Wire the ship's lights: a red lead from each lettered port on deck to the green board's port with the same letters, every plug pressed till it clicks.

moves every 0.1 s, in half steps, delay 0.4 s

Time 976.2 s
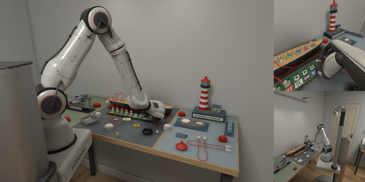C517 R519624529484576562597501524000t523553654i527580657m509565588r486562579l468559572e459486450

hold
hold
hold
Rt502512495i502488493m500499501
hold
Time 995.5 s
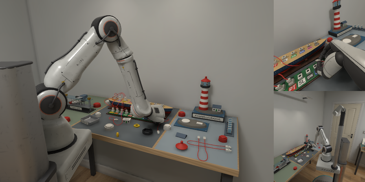C517 R517628534476566571595500532000t525554654i526578656m510564589r486561580l469559573e468494453

R500486500
hold
hold
hold
R496498500
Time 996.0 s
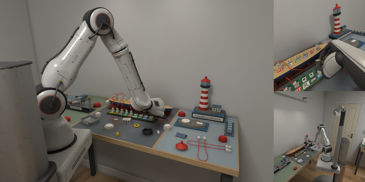C517 R517618534476566571595500532000t525554654i526578656m510564589r486561580l469559573e461487449

R494498500 B499499500
R494498502 B499497500
R492498503 B499496500
R490500503 B499495500
R488500503 B498495500
R486498505 B497494500
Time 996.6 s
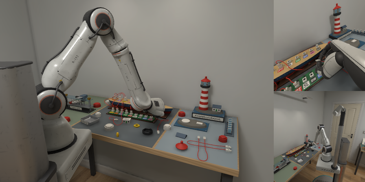C517 R517618534476566571595500532000t525554654i526578656m510564589r486561580l469559573e461487449

R484498505 B497493500
R483498507 B497492500
R483498509 B497491500
R481498508 B496490500
R479500508 B496489500
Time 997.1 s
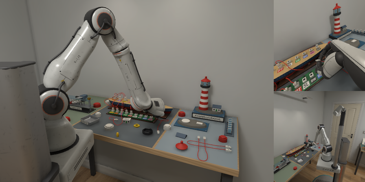C517 R517618534476566571595500532000t525554654i526578656m510564589r486561580l469559573e463487448

R477498510 B496489500
R477498512 B496488500
R473498512 B495487500
R473498510 B495487500
R473498510 B494486499
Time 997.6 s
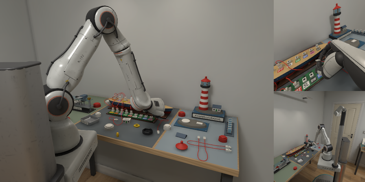C517 R517618534476566571595500532000t525554654i526578656m510564589r486561580l469559573e466486448

R473498512 B494486499
R471498512 B494485500
R469500514 B495485500
R469500514 B495485500
R469498514 B494485500
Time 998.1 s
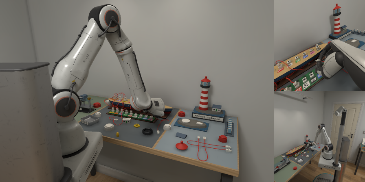C517 R517618534476566571595500532000t525554654i526578656m510564589r486561580l469559573e469485446

R469498514 B494484500
R469498512 B494484500
R471498512 B494484500
R469498514t504524486i505477485 B494484500
R469498514 B494484500
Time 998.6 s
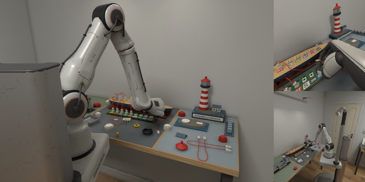C517 R517618534476567571595500532000t525554654i526578656m510564589r486561580l469559573e473484445

R469500514 B494485500
R471498512 B494485500
R471498512 B494485500
R471498512 B494485500
R471500512 B495486500
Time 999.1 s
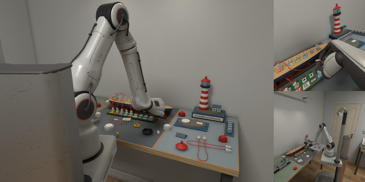C517 R517618534476566571595500532000t525554654i526578656m510564589r486561580l469559573e477484443

R471500512 B495486500
R473500510 B495487499
R475498510 B495487499
R477498510 B496488500
R479498510 B496488500
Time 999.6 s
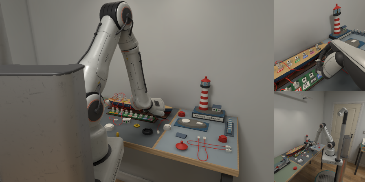C517 R517618534477567571595500532000t525554654i526578656m510564589r486561580l469559573e481483442

R479498510 B496489500
R481498508 B496490500
R483498507 B496491500
R484498505 B497492500
R484498505 B497492500
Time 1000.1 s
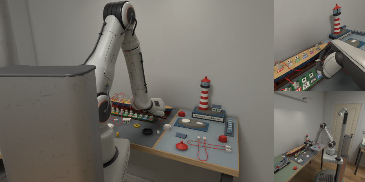C517 R517618534477567571595500532000t525554654i526578656m510564589r486561580l469559573e484483440

R486498505 B497493500
R490498505 B498494500
R490498503 B499496500
R492500503 B499496500
R494500500 B499497500
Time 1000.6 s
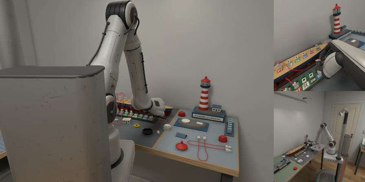C517 R517618533477567571595500532000t525554654i526578656m510564589r486561580l469559573e486483439

R498498500
hold
R498498498
hold
hold
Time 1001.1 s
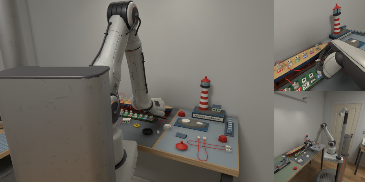C517 R518618534477567571595500532000t525554654i526578656m510564589r486561580l469559573e487483439

hold
R496480498500502504500
R490464501501504510500
R486460503496510520500
R484468505489516533500
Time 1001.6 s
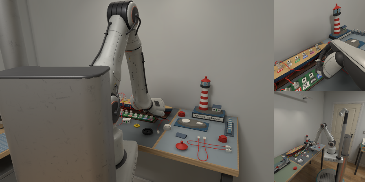C517 R517618534477567571595500532000t525554654i526578656m510564589r486561580l469559573e487483439

R482474505483520543500
R480480504478522548500
R484486503481518538500
R490492503484514525500
R490494503488510521500
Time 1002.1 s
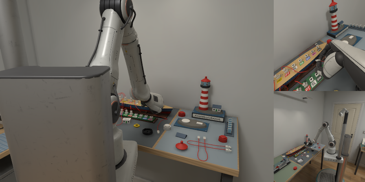C517 R514610535470564571596520522000t525554654i526578656m510564589r486561580l469559573e482478430

R490492503488510521500
R492494501486512521500
R488494503478518528500
R482494505471524538500
R481496508465530543500
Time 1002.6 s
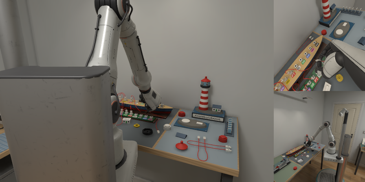C517 R509607536461564567586551502000t525554654i526578656m510564589r486561580l469559573e479475425

R481498508461530543500
R481498508459530543500
R481500508461532541500
R481504510459532539500
R483506509457532537500
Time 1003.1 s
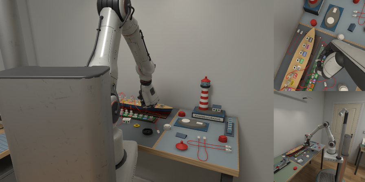C517 R505606537455566560562572468000t525554654i526578656m510564589r486561580l469559573e481476428

R485508509457532535500
R483510507457532535500
R483514507457532535500
R483516509457534535500
R483518509454534534500
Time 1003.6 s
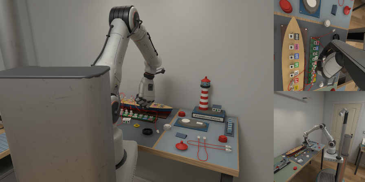C517 R500607539448570549518565427000t525554654i526578656m510564589r486561580l469559573e488486443

R483522509454532532500
R485528509460528529500
R485532507468524525500
R488534503477516516500
R492536503489508511500
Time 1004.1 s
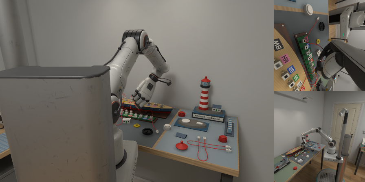C517 R495610540440572536475526407000t525554654i526578656m510564589r486561580l469559573e497507460

R496524500496504506500
R498510498
hold
hold
hold
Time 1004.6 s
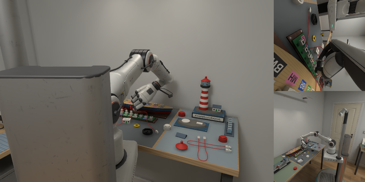C517 R492619542434570529459498409000t525554654i526578656m510564589r486561580l469559573e503528469

R500506500500500494500
R500514502499500488500
R500514502501500488500
R500510500501500490500
R500506498
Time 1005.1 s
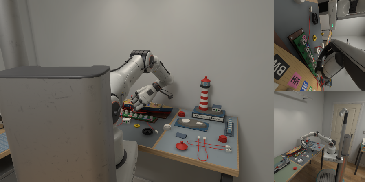C517 R491620542434570529458499409000t525554654i526578656m510564589r486561580l469559573e504529469

R498504498
R500502498
R502502498
hold
R498502498
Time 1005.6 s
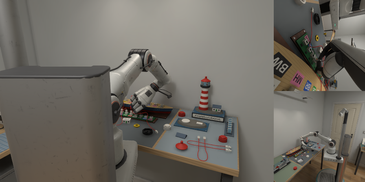C517 R492624542440575529458502409000t525554654i526578656m510564589r486561580l469559573e502528470

R498502498
R500502500
hold
hold
hold
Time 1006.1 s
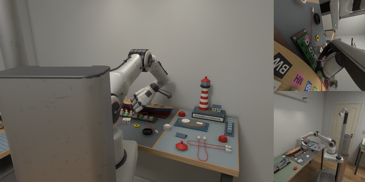C517 R492624542440575529458502409000t525554654i526578656m510564589r486561580l469559573e502528470

hold
R500504500
R500506500
R500508500
hold
R500508498
hold
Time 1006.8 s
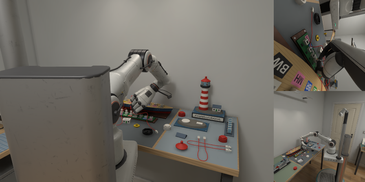C517 R492624543440575529458502409000t525555654i526579656m510564589r486561580l469559573e502528470

hold
R500504498
R500502498
R500500498
R500498498
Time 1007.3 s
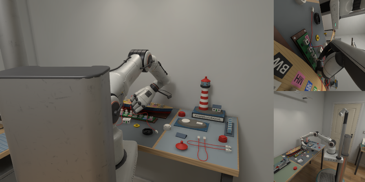C517 R492624543441575529458502409000t525555654i526579656m510564589r486561580l469559573e502529470

hold
R498500500
hold
R498502500
hold
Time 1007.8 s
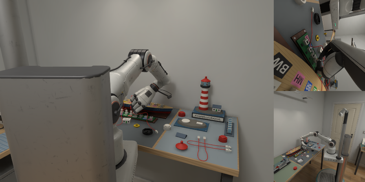C517 R492624543440575529458502409000t525555654i526578656m510564589r486561580l469559573e502528470

R500504500
hold
R500506498
hold
hold
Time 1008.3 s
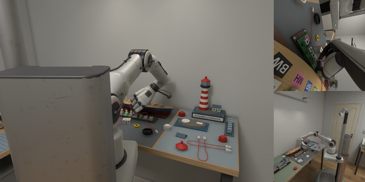C517 R492624543440575529458502409000t525555654i526579656m510564589r486561580l469559573e502528470

hold
R500508498
R500510498
R500512498
R500514498
R502514498
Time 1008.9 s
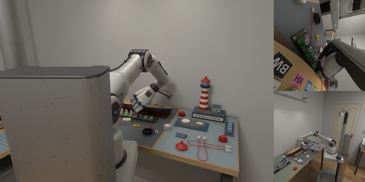C517 R492624543440575529458502409000t525555654i526579656m510564589r486561580l469559573e502528470

hold
hold
hold
R502514498
R504516498
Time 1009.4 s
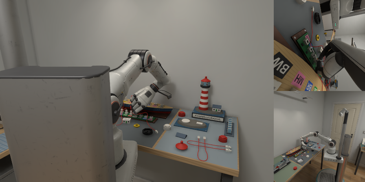C517 R492624543441575529458502409000t525555654i526579656m510564589r486561580l469559573e502529470

hold
R504516498
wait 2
R504518496
hold
R506520496
R504518498
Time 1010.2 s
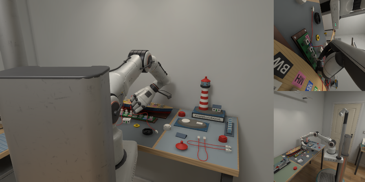C517 R492625543441575529458502409000t524555653i526579656m510564589r486561580l469559573e502529470

hold
hold
R504516498
R504518498
R504520498
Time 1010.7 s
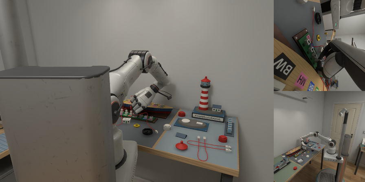C517 R492626543440575529458502409000t524555653i526579656m510564589r486561580l469559573e502530470

R504520498
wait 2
R504510498t504521489i505478487m500499501r500500501
R502502498t503511495i503488493m499498507r500498505l501498505
R502500498t501498500i500501499m499501510r500495508l502497510
R502498498t501494501i499506500m500499513r500498506l501498506
R504496498t500493502i498506501m500497507r500499503
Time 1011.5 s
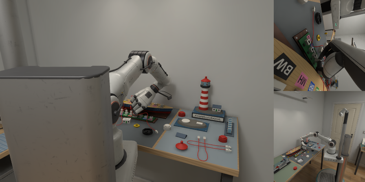C517 R492626543440575529458502409000t523555653i526579656m510564589r486561580l469559573e502530470

R504490496t500495501i499505500m500498506r500500503l500500503
R506472494i500501500m500500503l501499504
R508454493502502500500r500500503l501500503
R511432489504504498500r500500503l501500502
R515416485506504498500t500501500i500499500r500500503
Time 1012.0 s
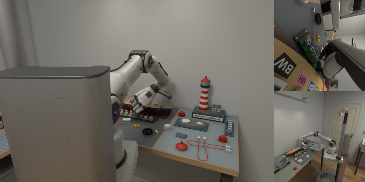C517 R492625543440575529458502409002t524550654i525584656m509562603r486557588l469556580e502529470

R520400478508508497500
R524396470510516497500
R525410456510530499500
R526432446508542503500
R526456442504552506500
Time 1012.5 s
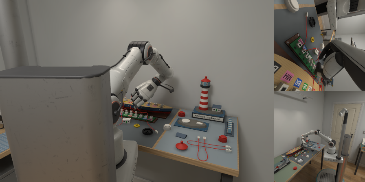C517 R495611541442574533456506411005t524548655i525586657m509561605r486557593l470556585e502517465

R526474442502560506500
R526494442500564506500
R524510444496562506500
R520530452490554507500
R517542463489544509500
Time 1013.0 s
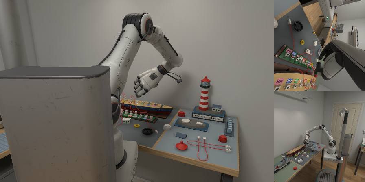C517 R503590531457571556429512431004t524549654i525585657m509561605r486557594l470556585e500491443

R512544477490526507500
R507540487492510505500
R502524494496502502500
R500508498
hold
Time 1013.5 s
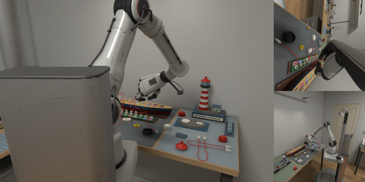C517 R511595518488573568403505478004t524549654i525585657m509561605r486557594l470556585e496479425

hold
R503500488494494496500t500498500i500502500
R508502475487486491500
R512510469481476487500t500498500
R511518467475468482500
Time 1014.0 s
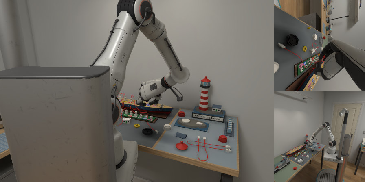C517 R512601517490575566402502482004t524549654i525585657m509561605r486557594l470556585e498480427

R513528467466462477500
R513532465462460473500
R513536463459460469500
R513536463457460467500
R511538465455460467500
